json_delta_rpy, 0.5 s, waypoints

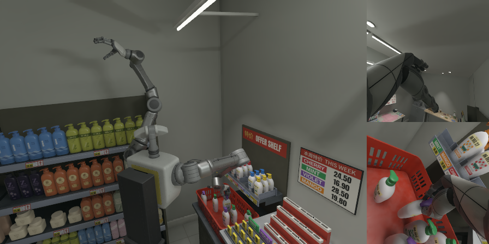R 598 -255 815, 7 -21 -97, 100 -3 8, 18, tips 16 33 134, 26 66 136, 7 68 135, -11 47 60. L 61 357 2043, -63 76 -17, 57 30 -77, 104, tips 9 10 133, 25 -112 135, 6 -113 135, -11 -113 131. Base. Camera -729 -760 1855, 81 54 -25, 54 -84 -7

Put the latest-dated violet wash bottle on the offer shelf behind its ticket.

{"right": {"position": {"x": 41.1, "y": -58.3, "z": 196.0}, "rotation": {"roll": -1.3, "pitch": 6.4, "yaw": -34.1}, "grip": 0.03, "thumb": {"thumb_x": 1.0, "thumb_y": 21.1, "thumb_z": -7.0}, "index": {"index_x": -1.7, "index_y": -11.8, "index_z": -3.9}, "middle": {"middle_x": -0.9, "middle_y": -10.9, "middle_z": -4.9}, "ring": {"ring_x": 0.0, "ring_y": -0.5, "ring_z": -0.1}}, "left": {"position": {"x": -0.4, "y": 0.2, "z": -0.1}, "rotation": {"roll": -0.1, "pitch": 0.0, "yaw": 0.0}}, "base": {"forward": 0.0, "left": 0.1, "turn_left": 0.0}}
